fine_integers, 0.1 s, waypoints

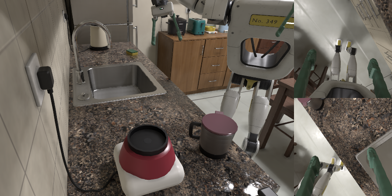R 418 -438 1212, 27 32 -91, 28 -93 -24, 114. L 347 79 1281, 0 0 -100, 0 -100 0, 124. Camera 1308 -104 1438, -78 -38 -50, -45 89 2
41771,-43819,121224,-27923,-3458,-4496,11401,34695,7890,128080,31383,5,-25,12400

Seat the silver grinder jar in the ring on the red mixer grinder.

42123,-43520,118060,-26273,-5098,-6727,11300,34638,7803,128100,31410,7,-8,12400
